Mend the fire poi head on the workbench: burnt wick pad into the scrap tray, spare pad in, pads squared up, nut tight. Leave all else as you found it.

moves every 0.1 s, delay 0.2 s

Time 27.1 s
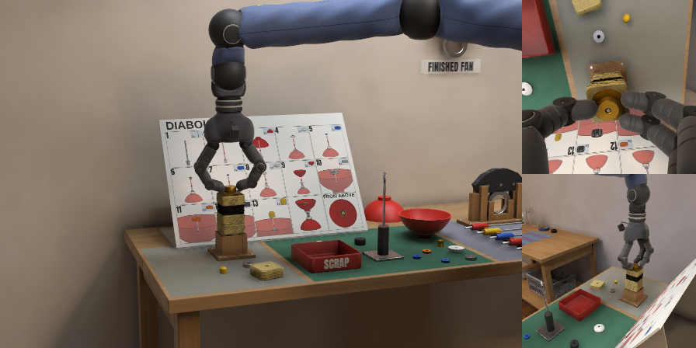C511 R483586674500600500400500496024t500476659i515522660m485522660e590488677

R500499498501548501500i500495500m500495500e496502497
R500499498501534500500m500500501
R501499498500515500500i500495500m500501500
Ri500495500
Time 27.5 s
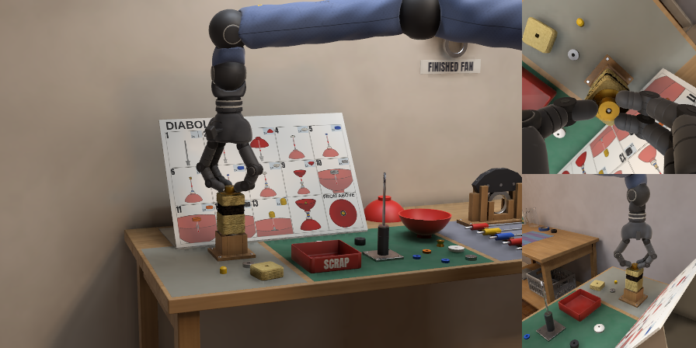C511 R483586674500600500421500562019t500475658i515516660m485517660e590488677

Rt500502500i500500499m500499499
Rt500505499i500499499m500496499
Rt500506498m500495498
R500498499500485500500i500497498e497493495
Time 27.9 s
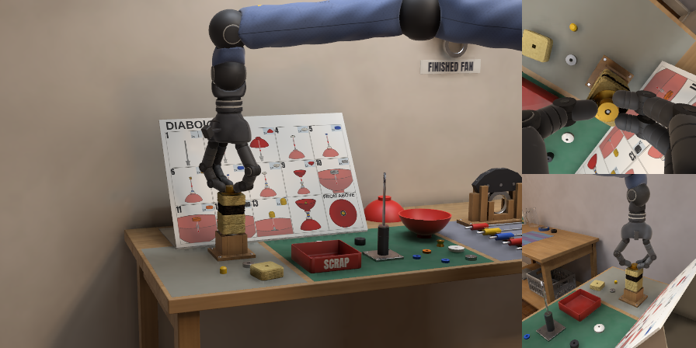C511 R483586674500600500425500566018t500475658i515514660m485518660e590488677

R500498499500465500500t500505498i500496498m500495498
R500498499500452500500t500506498i500495498m500494498e497488494
R501498498500449500500t500507497i500495497m500493497
R501498499500449500500t500508496i500494497m500492496e496487493
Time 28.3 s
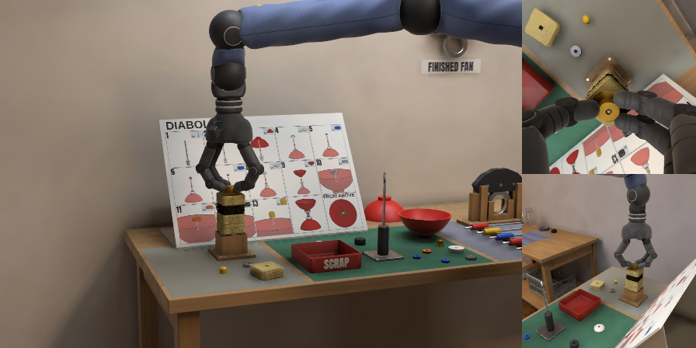C511 R483587674500600500408500538016t500477658i515514660m485518660e590485676

R500498499500449500500
R500498499500449500500
R501498499500448499500
R501498499501447499500e494486489
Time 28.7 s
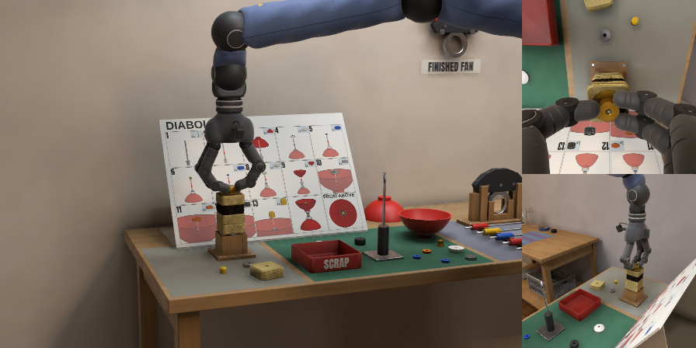C511 R483586674499600500407499464016t500478658i515514660m485518660e590478675

R500498499501446500500
R500498499500446500500e495483488
R501498499500447499500
R500498498501446500500
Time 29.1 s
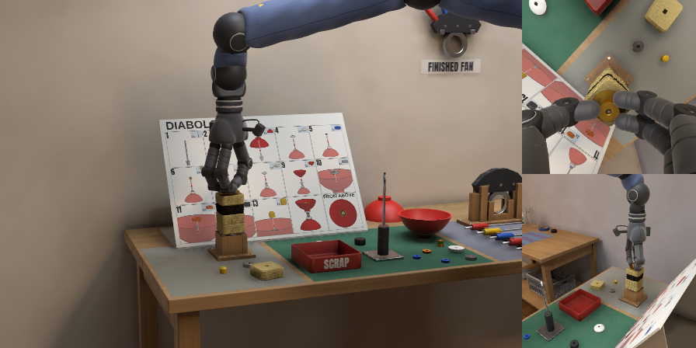C511 R483586674500600500459499409016t500478658i515514660m485518660e589472672

R500498498501446500500
R500498499500444500500e494482484
R500499499500444500500
R500498499501444500500
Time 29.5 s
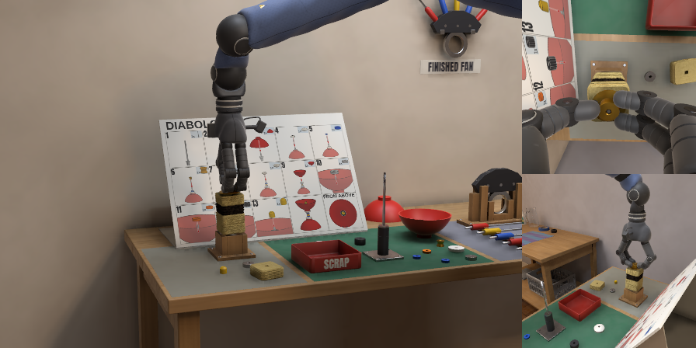C511 R483586674500600500537500407016t500478658i515514660m485518660e588463667

R500498499501444500500
R500498499501444500500
R500498498500446500500
R500498498500449501500
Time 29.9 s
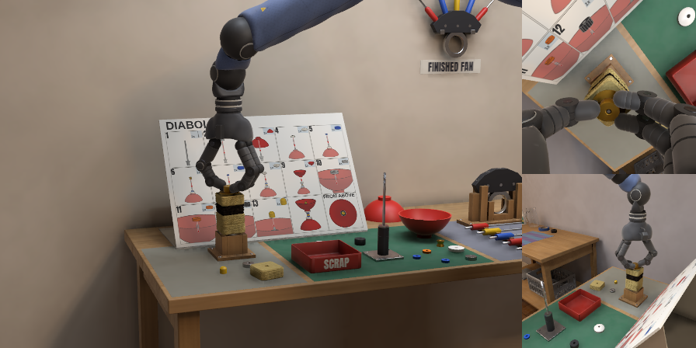C511 R483586674501600500593499465016t500478658i515514660m485518660e586455660

R500498499500451501500e497497493
R501498499500451500500e498503499
R500498499500451500500e498506502
R500498498500451500500e498505501
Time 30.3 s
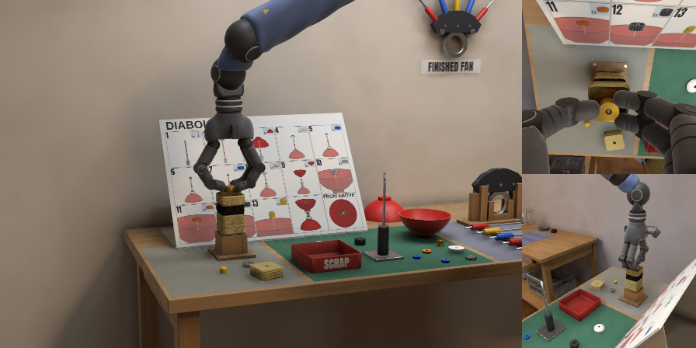C511 R483586674500600500592500538016t500478658i515514660m485518660e585449654

R500498498500452500500e498505500
R500498498500451500500e498505500
R500498498500451500500t500507497e499505501
R500498499500464500500t500503499i500497499m500496498e498508503
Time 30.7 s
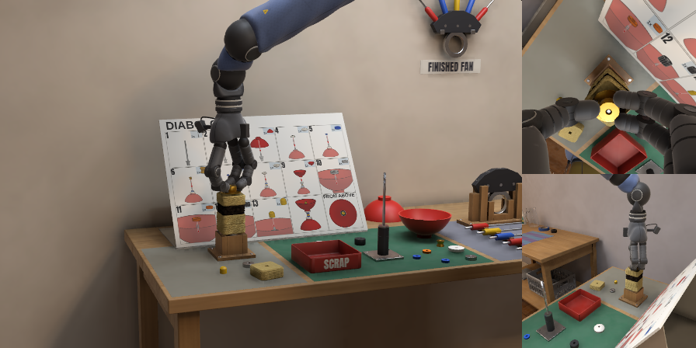C511 R483586674500600500544500590016t500478658i515514660m485518660e585449654

Rt500499500i500501500m500500501
R501498499500512501500t500498500i500502500m500502500
R501498498500537501500t500497500i500503500m500503500e502519516
R501498498500552500500t500496500i500504500m500504500
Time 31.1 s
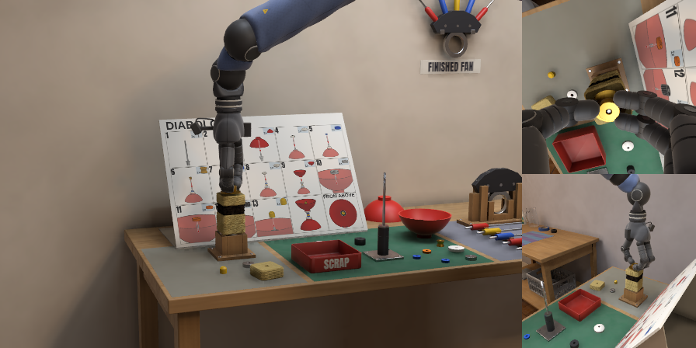C511 R483586674500600500506500600017t500477659i515515660m485518661e585449655

R501499498500556500500i500509500m500505499
R500499499500556500500t500499500i500508500
R500499498500556500500t500501500m500502499
R501499498500556500500i500502500
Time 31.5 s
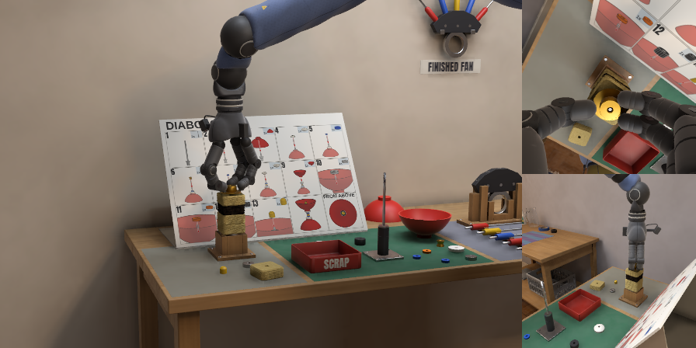C511 R483586674499600500572501569026t500473658i515521660m485523661e587456662

R501499498500555500500
R500499499500554500500
R500499498500554500500
R500499498500554500500
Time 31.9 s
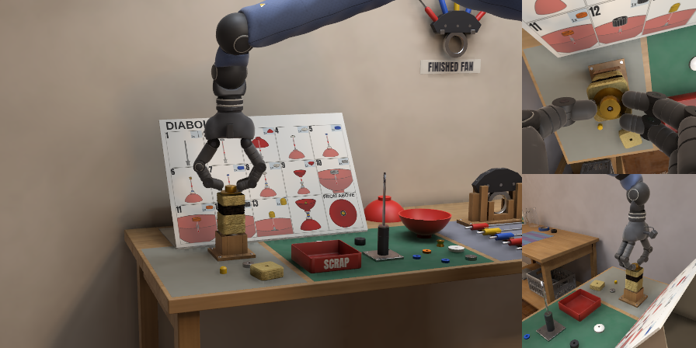C511 R483586674499600500600501495028t500474658i515525660m485524660e589465669

R501499498500553500500e497519504
R501500498500552500500
R500498498500553500500
R500499498500553500500
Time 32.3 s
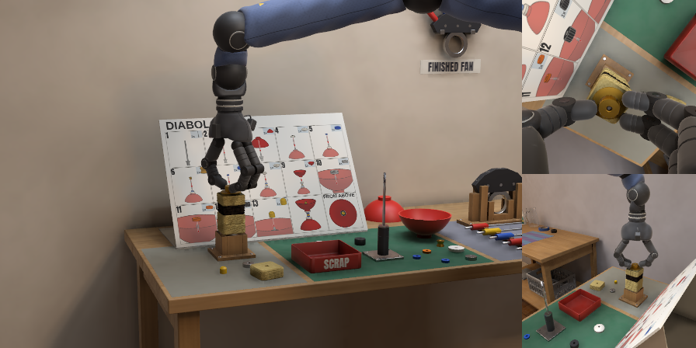C511 R483586674499600500566500425028t500474658i515525660m485524660e590473673

R500499498500551500500
R501500498500551500500
R501499499500550500500e495515499
R501499499500550500500
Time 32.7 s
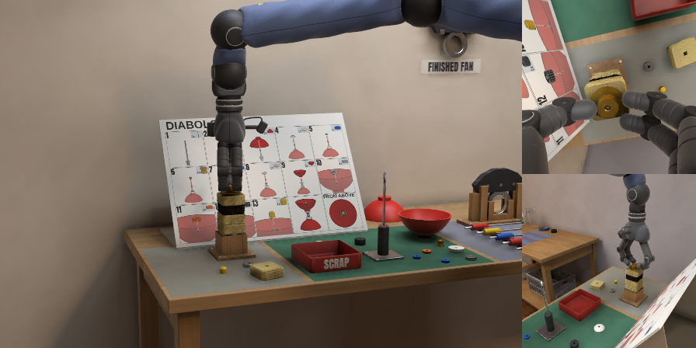C511 R483586674500600500495500400028t500474658i515525660m485524660e590481676

R500498498500550500500
R501499498500548500500e495513498
R500499498500548500500e496507497
R500498498501548500500e496504496
